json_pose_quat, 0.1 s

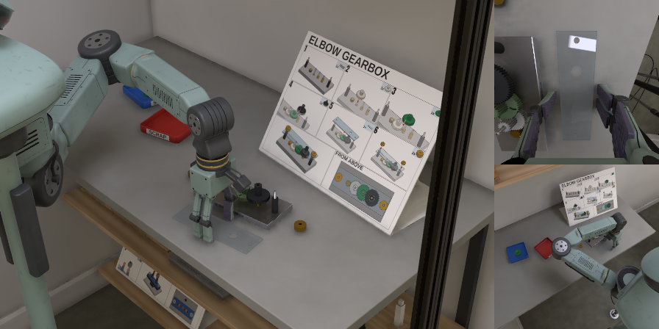R 483 -238 17, 0 0 -100, -100 3 0, 68. Base. Camera -470 -1032 981, 67 50 -55, 59 -81 -2
{"arm": {"position": [0.483, -0.238, 0.017], "rotation": [0.001, 0.697, -0.717, 0.002], "gripper": 0.068}, "base": [0.000, 0.000, 0.000]}

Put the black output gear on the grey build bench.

{"arm": {"position": [0.484, -0.238, 0.021]}}
